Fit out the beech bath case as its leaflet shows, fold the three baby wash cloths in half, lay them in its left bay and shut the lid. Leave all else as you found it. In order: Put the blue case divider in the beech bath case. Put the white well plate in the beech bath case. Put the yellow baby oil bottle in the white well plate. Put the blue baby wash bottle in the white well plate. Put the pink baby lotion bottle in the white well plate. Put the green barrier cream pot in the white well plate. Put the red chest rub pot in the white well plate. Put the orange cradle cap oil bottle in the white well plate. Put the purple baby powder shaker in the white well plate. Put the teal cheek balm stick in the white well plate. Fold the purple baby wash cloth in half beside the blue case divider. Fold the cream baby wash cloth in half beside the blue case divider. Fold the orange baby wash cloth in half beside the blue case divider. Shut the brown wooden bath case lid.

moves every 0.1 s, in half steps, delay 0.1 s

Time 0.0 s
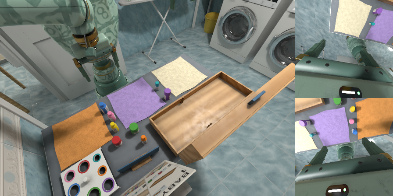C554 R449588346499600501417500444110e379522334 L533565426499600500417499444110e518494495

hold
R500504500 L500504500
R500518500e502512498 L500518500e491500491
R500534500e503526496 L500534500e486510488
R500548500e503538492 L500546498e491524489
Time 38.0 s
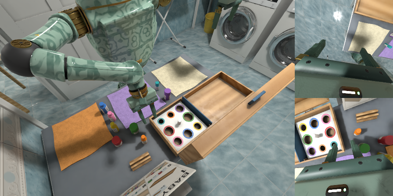C554 R485631315521591464413500451046e409549322 L584590424499600500417499444110e566512489

R393504496500506502500
R393504498500504502500
R393504498500506502504e386520525
R395512498502506500500e384538535
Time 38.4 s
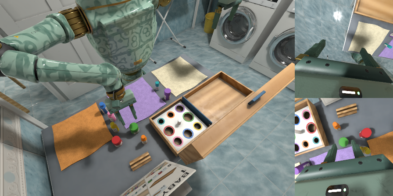C554 R466631315520591464412500453050e393550325 L584590424499600500417499444110e566512489

R401522497502506502500e390546541
R429532497500504502500e428542532
R460548501498502502497e466538515
R484554500e496528501
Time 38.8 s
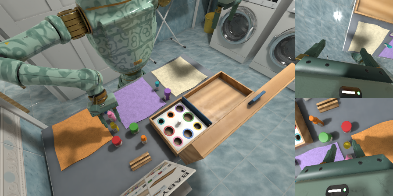C554 R449636315519591464410501456050e372559332 L584590424499600500417499444110e566512489

R494556501e509522493
R498544502e511518492
R498532502
R498516502
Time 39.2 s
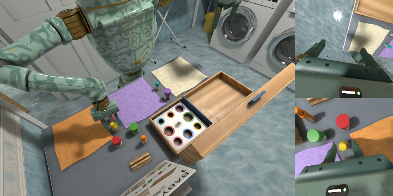C554 R448648315518591463410500456047e373564331 L584590424499600500417499444110e566512489

hold
hold
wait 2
R500500500500500500460
R500500500500500500460
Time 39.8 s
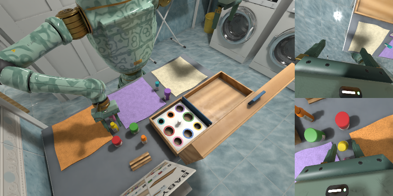C554 R448648315518591463410500456047e373565331 L584590424499600500417499444110e566512489

R500500500500500500464
hold
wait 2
R500484500
R502468500
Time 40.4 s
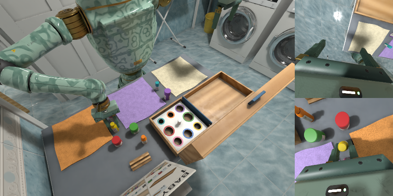C554 R448648315518591463410500456027e373565331 L584590424499600500417499444110e566512489

R504450497
R504438497
R508432497
R518434498
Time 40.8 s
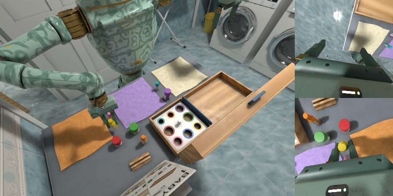C554 R448637315518591463410500456027e371562333 L584590424499600500417499444110e566512489

R546446498
R575462500500496500500
R595480500
R601492501500496500500e606476464
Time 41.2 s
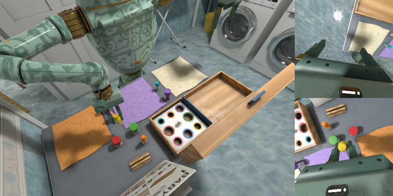C554 R462627314518591464411500455027e383555327 L584590424499600500417499444110e566512489

R603496503500494498500
R603496503500494498500
R603498503500494498500
R605498500
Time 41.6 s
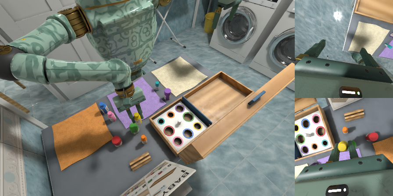C554 R481627314519591464412500452027e400553323 L584590424499600500417499444110e566511489

R605496500500496498500
R603496501500494498500
R603498501500494498500
R603498501500494498500
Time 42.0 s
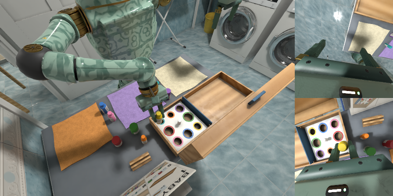C554 R503627314521592465414500449027e421553322 L584590424499600500417499444110e566511489

R603498501
R603496501498496498500
R603498499498494500500
R601502499
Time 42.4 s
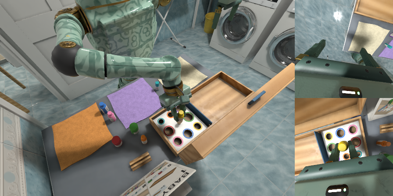C554 R525627314521592466415500447027e441556327 L584590424499600500417499444110e566511489

R582516497500496498500
R558528496
R535538493
R523542493
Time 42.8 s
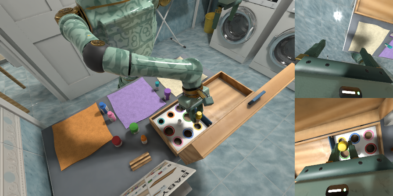C554 R541632314522592467417500445027e459563336 L584590424499600500417499444110e566511489

R515536494
R510526497
R504514497
hold
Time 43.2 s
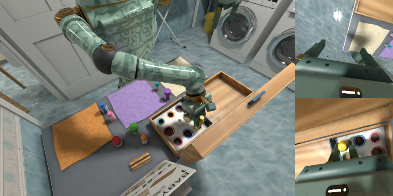C554 R544638313523592467417500444027e462568339 L584590424499600500417499444110e566511489

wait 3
R498500500
R500502502
R500506502
R501506504
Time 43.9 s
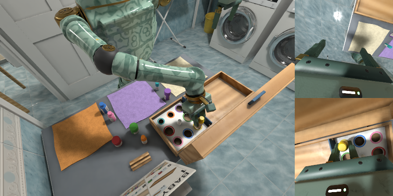C554 R544638313523591467417500444027e462568339 L584590424499600500417499444110e566511489

R498506502
R498508502
R498508502
R500510502
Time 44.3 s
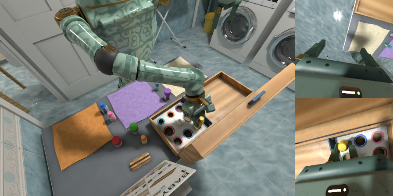C554 R544640313523591467417500444027e462569339 L584590424499600500417499444110e566511489

R500510500
R500510500
R500508500
R498508500
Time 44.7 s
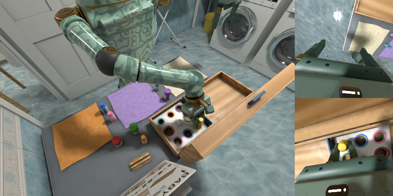C554 R544642314523591467417500444027e463571340 L584590424499600500417499444110e566511489

R498510500
R498510502
R500510502
R500508502
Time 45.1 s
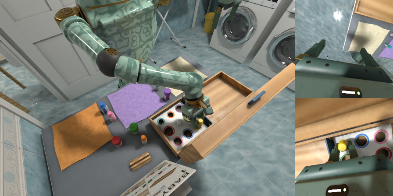C554 R544644313523591467417500444027e463572340 L584590424499600500417499444110e566511489

R500510500
R500510500
R498506500
R498502502
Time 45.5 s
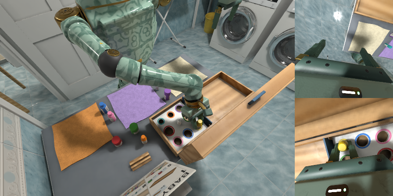C554 R544647313523591466417500445027e463573341 L584590424499600500417499444110e566511489

hold
hold
R498502500500500500510
R498502500500500500509
hold
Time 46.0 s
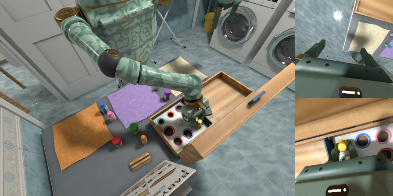C554 R544647314523591466417500444033e463573341 L584590424499600500417499444110e566511489

R500502500
hold
hold
R498488502
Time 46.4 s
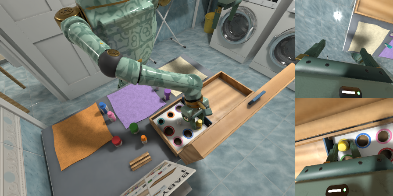C554 R544647314523591466417500444036e463573341 L584590424499600500417499444110e566511489

R496470503
R493448505
R489436508
R479436507500504500500
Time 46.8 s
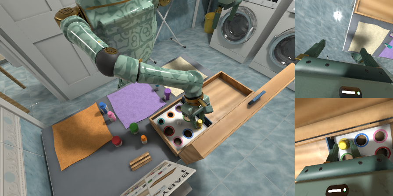C554 R543639314523591466417500444036e461567338 L584590424499600500417499444110e566511489

R467444506500512500503
R448462507500522500500e464468474
R434478507500532500500
R426488506502538500503
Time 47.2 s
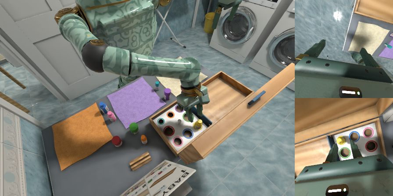C554 R537630316520591464413500451039e455560334 L584590424499600500417499444110e566511489

R422490506502540502505
R418492507500540502500
R418494509500540502500
R420494508500540500500
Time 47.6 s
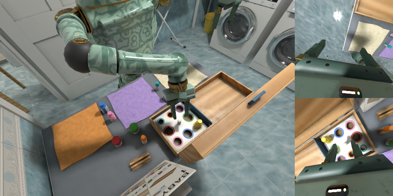C554 R521628317510591460403501477044e447555330 L584590424499600500417499444110e566511489

R418494507500540500505
R418494507500538502500
R418494509500538502500
R421494510500540502500
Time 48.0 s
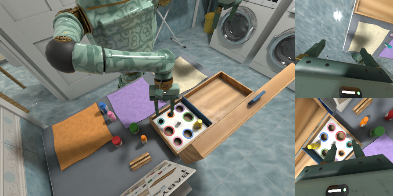C554 R504627319499591459400501504049e438552327 L584590424499600500417499444110e566511489

R421496512500540502504
R421498512500540502500
R421498514500540500500
R425500516500540500500
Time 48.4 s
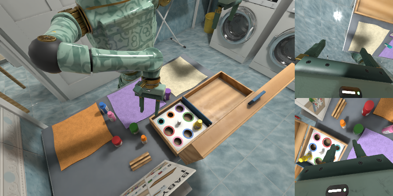C554 R488626321487591460405500532053e430550324 L584590424499600500417499444110e566511489

R430502517500540502500e467510492
R436504518500540502500
R440504518500538502500
R442504518500538500500
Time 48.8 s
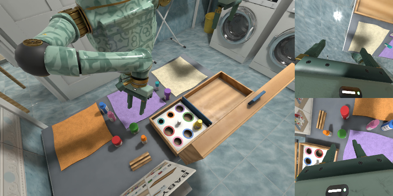C554 R472626325476591466420501559053e420551322 L584590424499600500417499444110e566511489

R442506520500538500503
R444506521500540502500
R444506521502540502500
R445508523502538500500
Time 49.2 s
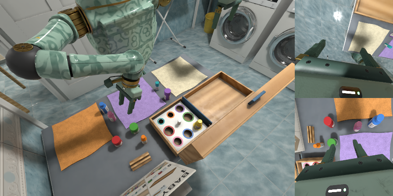C554 R462627329468591473437501577056e415553322 L584590424499600500417499444110e566511489

R445508523500538500500
R447508523500538500500
R447508525500538502500
R447508525500538502500
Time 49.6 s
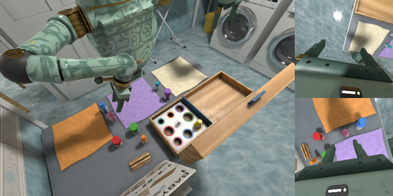C554 R451628334462591483460501592056e406556322 L584590424499600500417499444110e566511489

R447508523500538500500
R447510523502538500500
R449512525502538500500
R454514522500538500500
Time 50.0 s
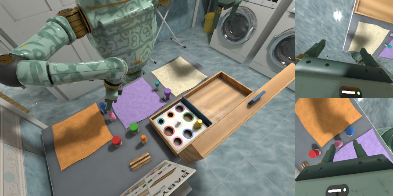C554 R440630339458591494487500599056e395560323 L584590424499600500417499444110e566511489

R460522519500534500500
R467534512500522500500
R473546510500508500497
R481552507
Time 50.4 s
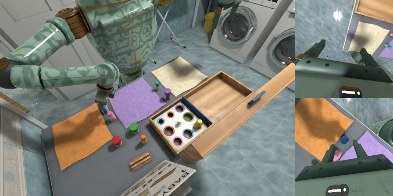C554 R431637343458591504511500599055e385566326 L584590424499600500417499444110e566511489

R488554504
R492546501
R494534501
R496518501
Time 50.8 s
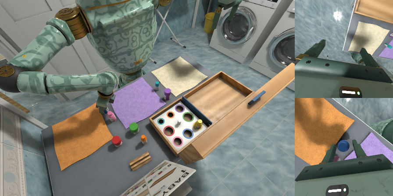C554 R428647344458591504511500599053e385571326 L584590424499600500417499444110e566511489

hold
R500498500500500500500
hold
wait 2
R500500500500500500460
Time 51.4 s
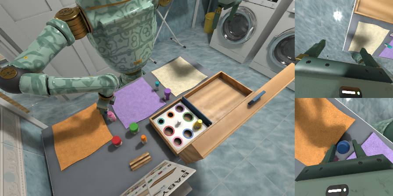C554 R428648343458591504510500599053e385571326 L584590424499600500417499444110e566511489

R500500500500500500460
R500500500500500500460
R500498500500500500490
R498498500500500500490
R498500502500500500490
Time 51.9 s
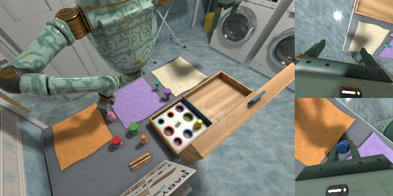C554 R428648343458591504510500599033e385571326 L584590424499600500417499444110e566511489

R500500502
hold
hold
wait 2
R500484500
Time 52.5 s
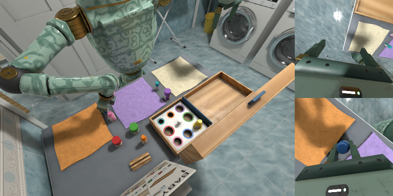C554 R428648344458591504510500599033e385571326 L584590424499600500417499444110e566511489

R500468500
R502448500
R502436500
R508430497
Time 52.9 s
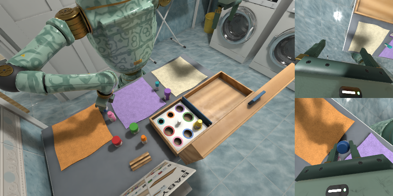C554 R428642343458591504510500599033e384568326 L584590424499600500417499444110e566511489

R513434494500498502500
R523448491500486502500
R532466486500474500500
R540480483500466500500
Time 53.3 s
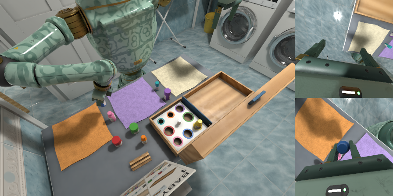C554 R431629342458591503507500600033e385561326 L584590424499600500417499444110e566511489

R544490480500464500500
R547494478500462500500
R551496477498462500500
R551496477498460500500
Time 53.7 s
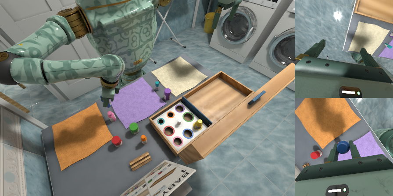C554 R440627338459591492481500598033e395557323 L584590424499600500417499444110e566511489

R551496477500462500500
R551494477500462498500
R552494479500462498500
R552496479500462500500
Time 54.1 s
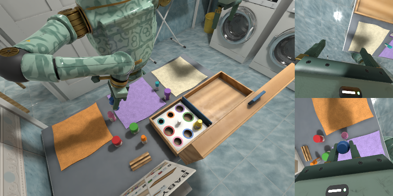C554 R451626333462591481454500589033e406554322 L584590424499600500417499444110e566511489

R551496477500462500500
R552496479498462498500
R552496479498462498500
R554498481500462500500
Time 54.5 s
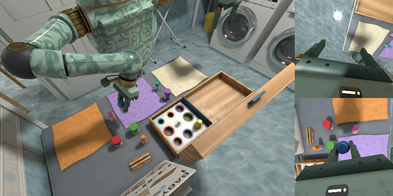C554 R462625328469591471432500573033e414551322 L584590424499600500417499444110e566511489

R554498481500462500500
R556496479500462500500
R556496479500462498500
R560498480500462498500
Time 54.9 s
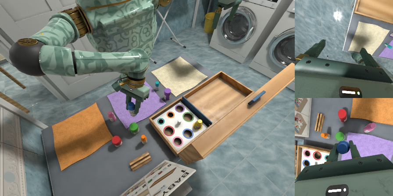C554 R475625323479591463413499549033e422549323 L584590424499600500417499444110e566511489

R564500480498462500500
R566498479498462500500
R566498479500460498500e525512503
R564500480500462498500
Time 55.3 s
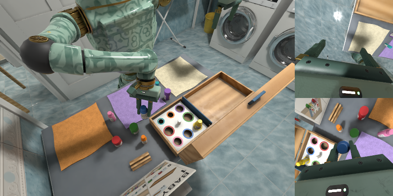C554 R488625318490590459403500523033e428550324 L584590424499600500417499444110e566511489

R564502480500462500500
R566500481500462500500
R566500483500462498500
R564500483500462498500
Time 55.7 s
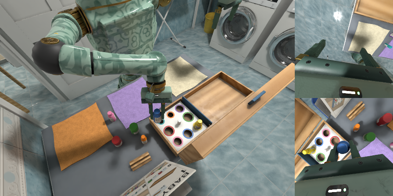C554 R502626314501591458400499495033e434552325 L584590424499600500417499444110e566511489

R564500482500460498500
R566500481500460498500
R566500481498462498500
R562502484498462500500
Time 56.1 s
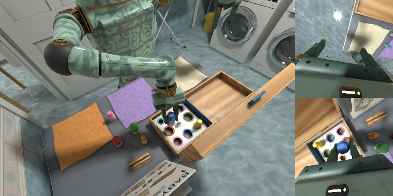C554 R516626310514591460405500467033e440555327 L584590424499600500417499444110e566512489

R560506484500464500500
R551516487500472498500
R541526489500480498500
R529538492
